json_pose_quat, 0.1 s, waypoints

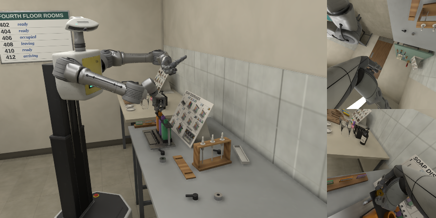R 462 250 1003, 0 0 -100, 40 92 0, 14, tips 15 31 134, 28 60 136, 7 63 135, -11 47 60. L 679 -76 1368, 81 -52 27, 38 81 44, 104, tips 9 10 133, 25 -112 135, 6 -113 135, -11 -113 131. Base. Camera 941 -1422 1550, -24 92 -30, 97 25 -3
{"right": {"position": [0.462, 0.250, 1.003], "rotation": [0.002, -0.203, -0.979, 0.001], "gripper": 0.014, "thumb": [0.015, 0.031, 0.134], "index": [0.028, 0.060, 0.136], "middle": [0.007, 0.063, 0.135], "ring": [-0.011, 0.047, 0.060]}, "left": {"position": [0.679, -0.076, 1.368], "rotation": [0.795, 0.302, 0.524, -0.039], "gripper": 0.104, "thumb": [0.009, 0.010, 0.133], "index": [0.025, -0.112, 0.135], "middle": [0.006, -0.113, 0.135], "ring": [-0.011, -0.113, 0.131]}, "base": [0.000, 0.000, 0.000]}

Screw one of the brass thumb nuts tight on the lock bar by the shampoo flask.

{"right": {"position": [0.463, 0.249, 1.003], "rotation": [0.002, -0.204, -0.979, 0.001], "gripper": 0.000, "thumb": [0.020, 0.068, 0.118], "index": [0.020, 0.036, 0.125], "middle": [0.006, 0.046, 0.127]}, "left": {"position": [0.759, 0.023, 1.402], "rotation": [0.628, -0.065, 0.769, -0.100]}}
